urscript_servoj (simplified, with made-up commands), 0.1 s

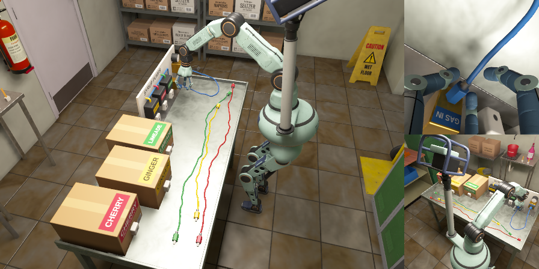R joints 6 42 83 10 44 -119, 580 -35 60, 8 10 -99, -29 95 7, 39, tips 0 -27 147, 24 14 147, -24 13 147. Torso joints 275. Base. Camera -135 1392 1154, 28 -67 -69, -93 -38 0
servoj([0.1017, 0.7247, 1.4492, 0.1707, 0.7694, -2.0843])
rq_move(186)
set_thumb([0.000, -0.027, 0.147])
set_index([0.024, 0.014, 0.147])
set_middle([-0.024, 0.013, 0.147])
set_torso([0.275])
set_base([0.000, 0.000, 0.0000])

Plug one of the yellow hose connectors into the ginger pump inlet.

servoj([0.1037, 0.6909, 1.4787, 0.1684, 0.7707, -2.0581])
rq_move(198)
set_thumb([0.000, -0.023, 0.146])
set_index([0.019, 0.011, 0.145])
set_middle([-0.019, 0.011, 0.145])
